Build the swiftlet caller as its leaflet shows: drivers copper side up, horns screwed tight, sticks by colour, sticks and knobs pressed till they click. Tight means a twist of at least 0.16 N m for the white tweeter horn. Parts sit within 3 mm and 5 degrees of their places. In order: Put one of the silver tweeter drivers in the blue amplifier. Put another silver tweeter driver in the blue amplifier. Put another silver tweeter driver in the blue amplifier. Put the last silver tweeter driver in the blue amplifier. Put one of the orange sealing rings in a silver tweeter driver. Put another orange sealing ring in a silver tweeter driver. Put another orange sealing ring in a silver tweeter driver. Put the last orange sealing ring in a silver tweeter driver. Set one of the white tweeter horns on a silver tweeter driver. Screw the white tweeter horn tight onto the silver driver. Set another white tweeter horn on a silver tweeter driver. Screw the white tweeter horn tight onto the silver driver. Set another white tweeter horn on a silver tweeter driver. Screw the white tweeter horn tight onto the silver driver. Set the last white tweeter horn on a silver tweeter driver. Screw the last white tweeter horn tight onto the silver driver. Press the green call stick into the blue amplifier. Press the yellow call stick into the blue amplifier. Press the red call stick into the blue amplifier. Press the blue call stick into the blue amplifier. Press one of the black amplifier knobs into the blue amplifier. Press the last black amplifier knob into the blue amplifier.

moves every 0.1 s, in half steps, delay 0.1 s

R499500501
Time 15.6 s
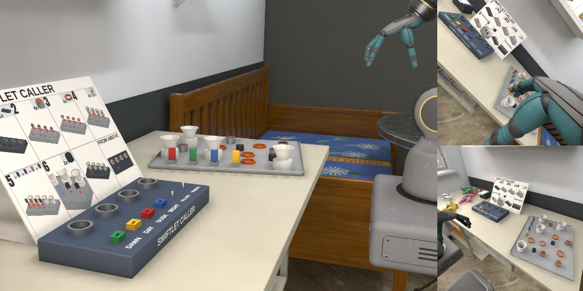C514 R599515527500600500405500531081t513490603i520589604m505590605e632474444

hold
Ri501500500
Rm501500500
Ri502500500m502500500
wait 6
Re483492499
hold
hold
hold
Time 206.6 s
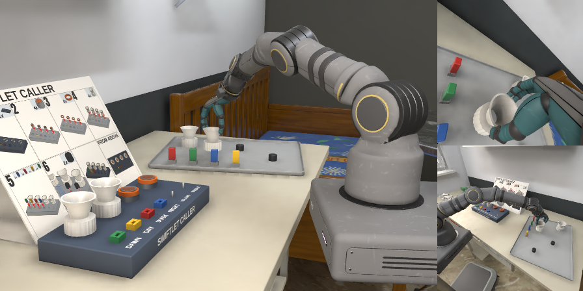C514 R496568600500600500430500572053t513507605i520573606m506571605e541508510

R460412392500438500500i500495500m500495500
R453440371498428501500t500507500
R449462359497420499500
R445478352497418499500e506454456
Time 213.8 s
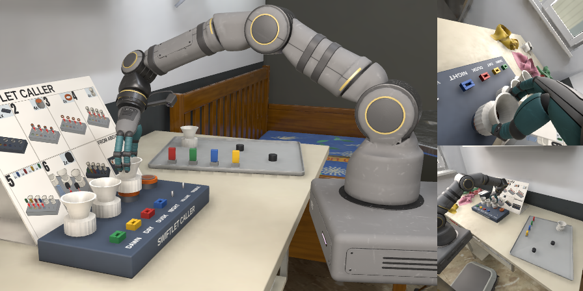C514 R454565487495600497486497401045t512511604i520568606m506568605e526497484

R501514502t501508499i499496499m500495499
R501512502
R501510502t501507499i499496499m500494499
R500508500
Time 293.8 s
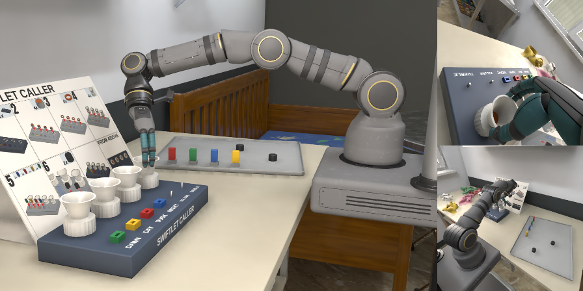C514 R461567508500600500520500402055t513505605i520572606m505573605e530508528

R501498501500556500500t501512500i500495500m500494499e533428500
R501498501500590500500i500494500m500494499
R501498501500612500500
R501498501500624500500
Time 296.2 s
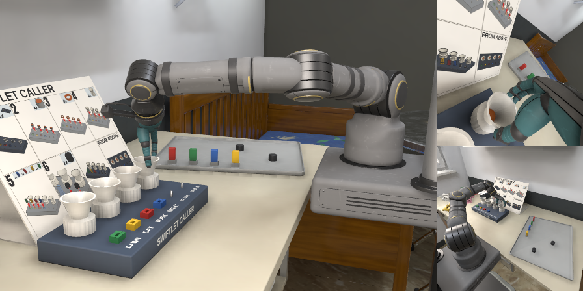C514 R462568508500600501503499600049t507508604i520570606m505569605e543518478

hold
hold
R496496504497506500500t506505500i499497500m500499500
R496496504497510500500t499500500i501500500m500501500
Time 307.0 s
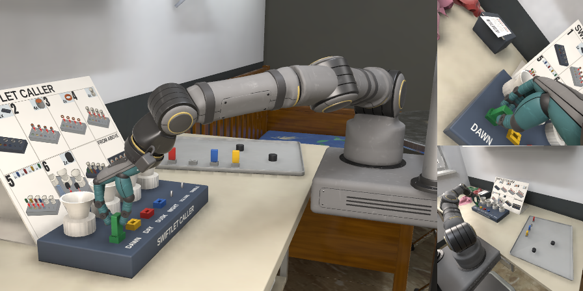C514 R458574437502600502406501533013t513525605i520550606m506551606e551520469

R502444511500496500500t500494499e519474496
R513436537499486501500t500497500
R523444563499476501500i500502500
R534458589497470500500
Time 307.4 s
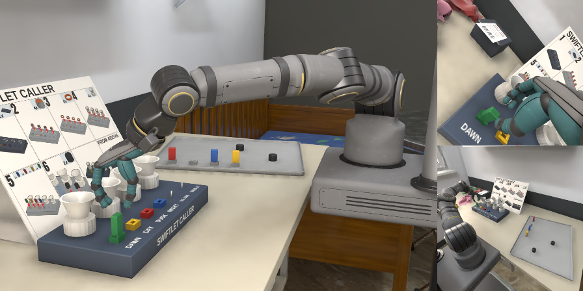C514 R459566440501600501404501529027t513519604i520559605m506559605e554516468

R544472615499462499500
R552486637500454500500
R557500655500448500500
R561508659500446500500
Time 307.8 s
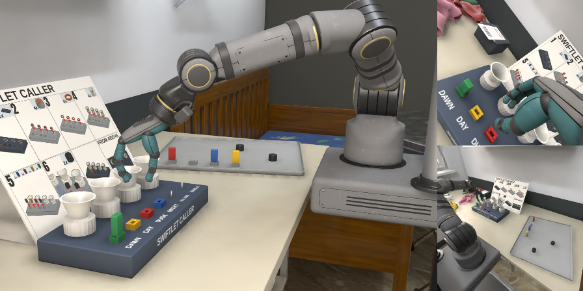C514 R466561459500600500400500506026t513520605i520559605m506559605e566496471

R561512659500444500500
R562508656500444500500
R560502655501444501500e502436666
R559498656501444501500e511460632
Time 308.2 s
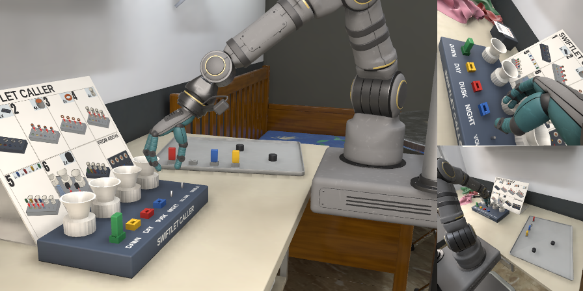C514 R477563485501600500403500475026t513520605i520559605m506559605e566474497

R559500656500444500500e513478595
R556504656499444501500e505490569
R554506657497444500500
R556506659499444499500
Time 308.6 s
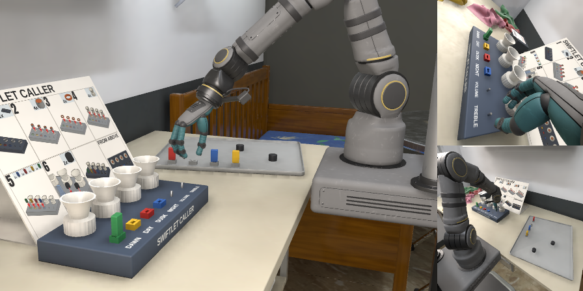C514 R487563510499600501416500446026t513520605i520559605m506559605e569469516

R557506660499444499500
R557506660499444499500
R559508659499444499500
R559508659500444497500
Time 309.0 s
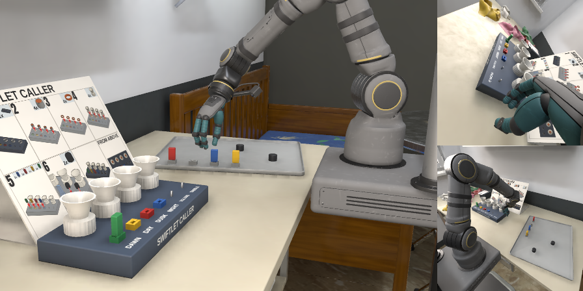C514 R496564536499600500437499422026t513520605i520559605m506559605e565470524

R560510660500444497500e436548560
R559514659500444497500e434558567
R556524653500448497500
R552534640500452497500
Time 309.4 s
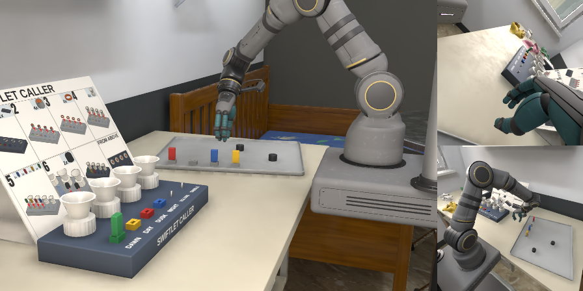C514 R506566562499600500466500406026t513520605i520559605m506559605e555477534

R542546609500462497500
R530552573500474500500
R516540537500486500500
hold
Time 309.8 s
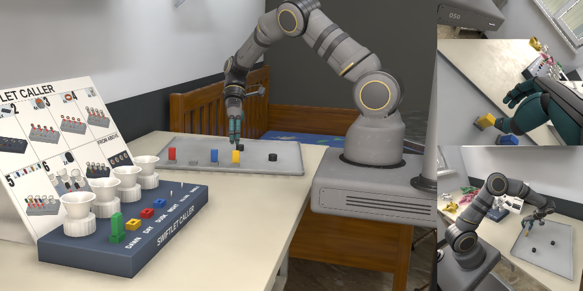C514 R513574579500600499486499401026t513520605i520559605m506559605e548488546

R501506504
hold
hold
R500510500
R500522500
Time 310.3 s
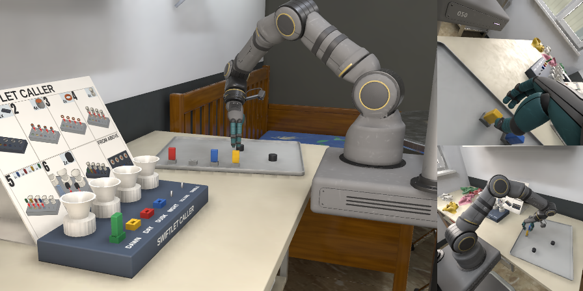C514 R514575580500600499488499401026t513520605i520559605m506559605e547490548

R500532500
R500534500t500504500i500497500m499498501
R500528500t500506500i500495500m499496501
R500522500t500506500i500494500m500495500
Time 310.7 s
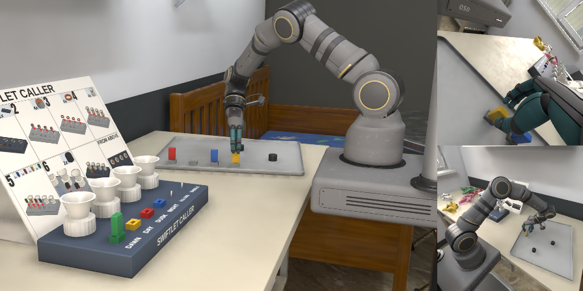C514 R514580580500600499487499401024t513522605i520557605m505558605e546492549

Rt500506500i500494500m500494500
Rt500505500i500494500m500494500
Rt500505500i500494500m500495500
R501500501t500505500i500494500m500494500
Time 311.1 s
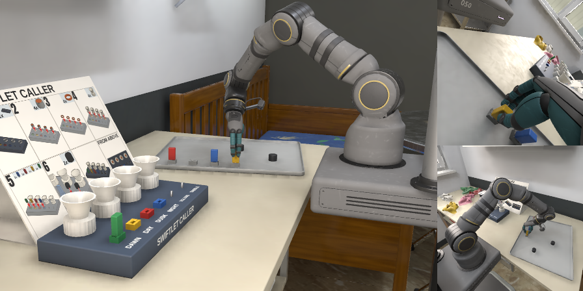C514 R514582580500600499488499401010t513528605i520550606m505551606e545493549

Rt500504499i500498499m500498499
R500496500t501509497i499496498m500497498
R499476496501502499500t501514494i498494497m499495497
R493452484501506499500t502515494m499494497e509470475
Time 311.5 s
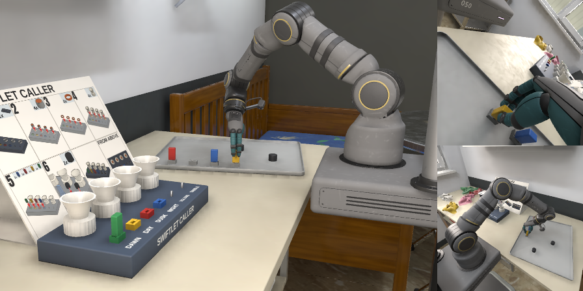C514 R514582580500600500487500401008t513529605i520549606m506550605e545493549

R482436451500520500500i499492497m499493497e521448453
R466434414500534500500e530434433
R456446383500546500500m500493497
R451460365500550500500i498492497
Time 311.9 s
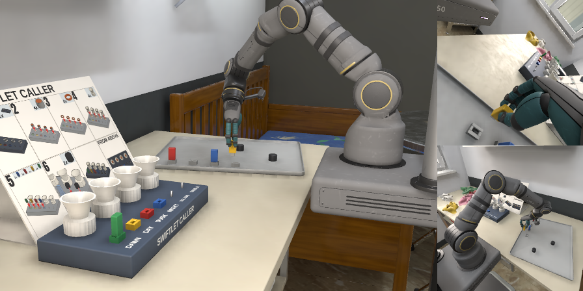C514 R510572571500600500475500403007t513530604i521549605m505550605e548486543

R449472358499554501500
R447480355497556500500
R447482355497556500500
R447484355499556499500
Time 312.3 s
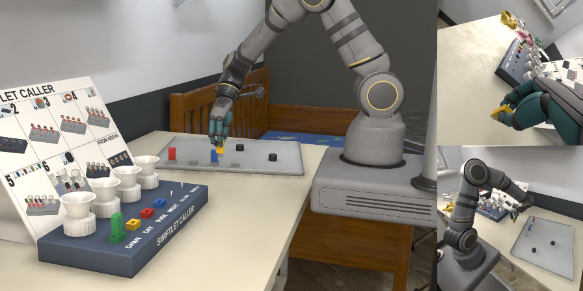C514 R501568548500600500446500416007t513530604i520549605m505550605e557475530

R447486355500556500500
R447486355500556500500
R447486355499556501500
R448486357499556501500
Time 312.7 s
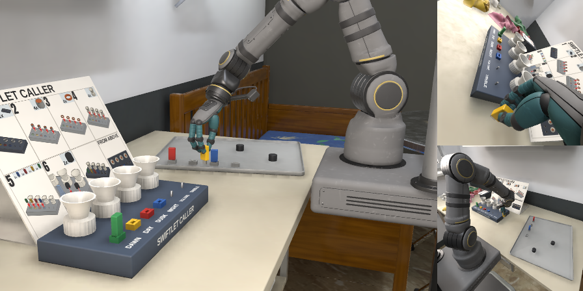C514 R492565524501600500422501437007t513530604i520549605m505550605e566470522

R448486363500554503500
R452488370501552501500e502506441
R452488378501548501500e497512421
R453488380499548501500e496524394
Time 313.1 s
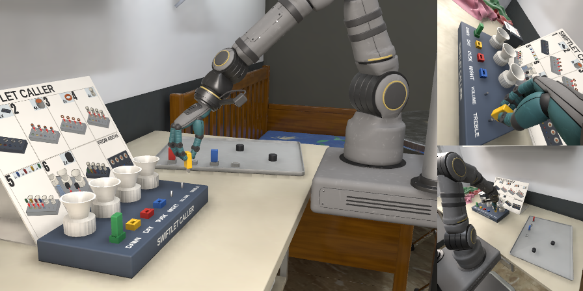C514 R483564501501600500407501464007t513530604i520549605m505550605e568469515

R450486374499550501500
R449486367500552503500
R446486358501554501500
R447488355501556504500
